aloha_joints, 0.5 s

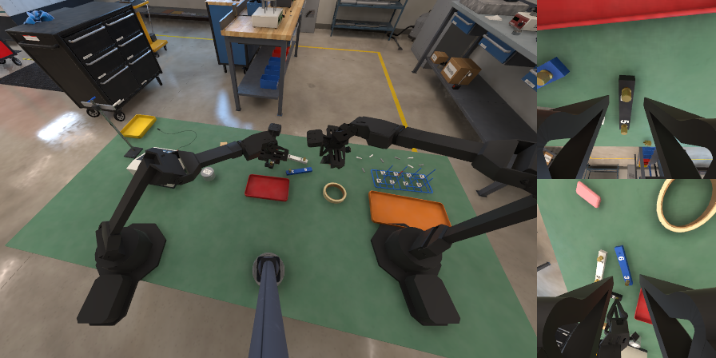R joints 41 -1 109 0 52 -50, 366 -201 995, 26 22 -94, -97 1 -26, 30. L joints 56 48 51 -15 65 44, 444 -13 893, 35 -9 -93, 28 96 1, 39. Head 0 55. Camera -88 0 1508, 57 0 -82, 0 -100 0
[0.976, 0.845, 0.891, -0.261, 1.136, 0.769, 0.59, 0.721, -0.022, 1.905, -0.003, 0.912, -0.873, 0.45, 0.000, 0.960]

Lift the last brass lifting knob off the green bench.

[0.867, 0.829, 0.861, -0.358, 0.889, 0.660, 0.55, 0.721, -0.022, 1.906, -0.003, 0.912, -0.873, 0.45, -0.001, 0.960]
